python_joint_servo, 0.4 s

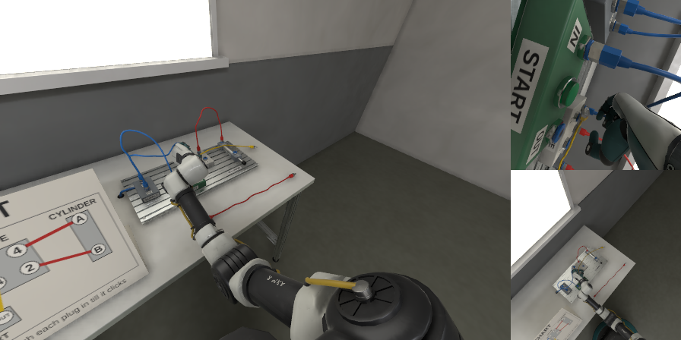R joints 42 -1 71 -24 -37 -54, 741 -310 88, 56 -74 -37, 80 60 0, 11, tips 17 28 106, 17 66 107, 6 43 74, -10 40 66, -21 40 60. Torso joints 259. Base. Head -41 36. Camera 113 -60 565, 55 -53 -65, -65 -76 7
arm.servo_j([0.739, -0.016, 1.232, -0.417, -0.638, -0.934])
arm.gripper.move(0.011)
arm.move_thumb(0.017, 0.028, 0.106)
arm.move_index(0.017, 0.066, 0.107)
arm.move_middle(0.006, 0.043, 0.074)
arm.move_ring(-0.010, 0.040, 0.066)
arm.move_little(-0.021, 0.040, 0.060)
torso.move(0.259)
base.move(0.000, 0.000, 0.000)
head.move(-0.715, 0.620)

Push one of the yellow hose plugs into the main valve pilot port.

arm.servo_j([0.752, 0.050, 1.506, -0.189, -1.026, -0.991])
arm.gripper.move(0.041)
arm.move_thumb(0.014, 0.008, 0.118)
arm.move_index(0.015, 0.085, 0.119)
arm.move_middle(0.006, 0.044, 0.074)
arm.move_ring(-0.010, 0.041, 0.066)
arm.move_little(-0.021, 0.040, 0.059)
